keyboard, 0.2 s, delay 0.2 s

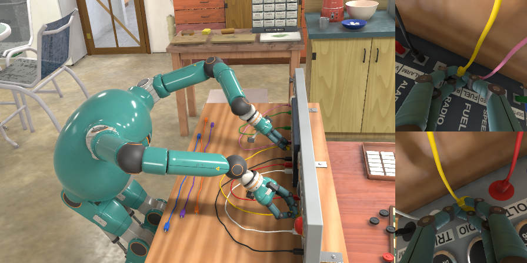R 222 836 992, 71 69 -11, 42 -30 85, 0, tips 0 -9 145, 12 13 147, -12 -2 142. L 273 836 1394, 70 69 -15, -7 28 96, 0, tips 0 9 145, 12 -13 146, -12 3 142. Base. Camera 1717, -4 47 88, 100 8 0

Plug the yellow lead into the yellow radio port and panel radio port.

R> d3 f1 s1 thumb 0 2 -1 index 0 1 2 L> d4 f1 s1
